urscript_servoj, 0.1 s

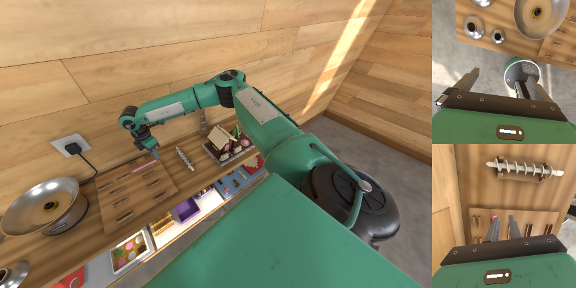R joints 93 23 -107 83 -84 82 -43, 632 -106 77, -8 -9 -99, -97 -21 10, 22. L joints 105 73 -81 119 -74 108 -131, 449 374 315, 0 0 -100, 0 -100 0, 110. Torso joints 604. Base. Camera 118 -50 596, 54 -44 -71, -63 -78 0
servoj([1.6298, 0.3976, -1.8634, 1.4548, -1.4609, 1.4237, -0.7558]) # right
rq_move(204) # right
servoj([1.8408, 1.2671, -1.4132, 2.0748, -1.2881, 1.8899, -2.2808]) # left
rq_move(0) # left
set_torso([0.604])
set_base([0.000, 0.000, 0.0000])

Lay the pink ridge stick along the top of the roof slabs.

servoj([1.5932, 0.3371, -1.8477, 1.3963, -1.4871, 1.3525, -0.5976]) # right
set_base([0.000, 0.000, -0.0001])
